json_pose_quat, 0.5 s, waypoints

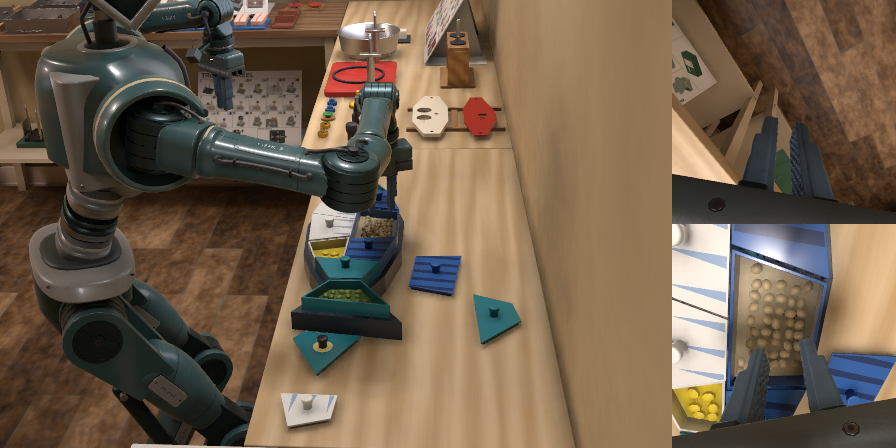R 465 -157 101, 0 0 -100, 99 -16 0, 27. L 306 323 181, 0 1 -100, -36 93 0, 12. Base. Camera -176 -1565 847, 32 83 -45, 92 -38 -4
{"right": {"position": [0.465, -0.157, 0.101], "rotation": [0.002, -0.761, -0.649, 0.000], "gripper": 0.027}, "left": {"position": [0.306, 0.323, 0.181], "rotation": [0.001, -0.183, 0.983, 0.003], "gripper": 0.012}, "base": [0.000, 0.000, 0.000]}

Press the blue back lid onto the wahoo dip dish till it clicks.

{"right": {"position": [0.511, -0.288, 0.065], "rotation": [0.001, -0.627, -0.779, 0.001]}}
